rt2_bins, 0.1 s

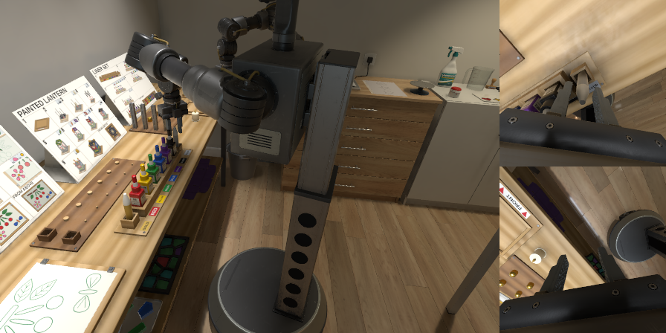R 416 -443 174, 0 0 -100, -98 18 0, 50. L 496 -92 97, 0 0 -100, -51 -86 0, 35. Base. Camera -164 882 668, 26 -80 -54, -94 -34 5

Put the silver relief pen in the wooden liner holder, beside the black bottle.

0 128 128 128 128 128 128 138 127 133 142 128 128 128 174 128 128 128
